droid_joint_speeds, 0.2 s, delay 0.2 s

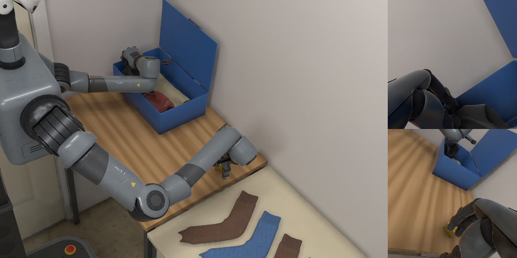R joints 28 46 -25 83 81 -70 -54, 595 -264 915, 0 -1 -100, 35 94 -1, 39, tips 17 19 124, 26 75 125, 6 75 124, -15 75 121. L joints 28 12 -18 57 -42 -99 111, 599 387 913, 6 48 -88, 6 -88 -47, 0, tips 12 -35 124, 24 -50 125, 6 -53 125, -13 -49 122. Torso joints 761. Base. Camera -189 -1133 2242, 43 57 -70, 84 -54 7

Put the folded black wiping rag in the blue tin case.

[0.00, 0.00, 0.00, 0.00, 0.00, 0.00, 0.00, 0.59, 0.000, 0.000, 0.000, 0.000, 0.000, 0.000, 0.000, 0.000, 0.000, 0.000, 0.000, 0.000, 0.10, -0.11, -0.03, -0.15, -0.02, -0.10, 0.04, 1.00, 0.000, 0.000, 0.000, 0.000, 0.000, 0.000, 0.000, 0.000, 0.000, 0.000, 0.000, 0.000, 0.000, 0.000, 0.000, 0.00]
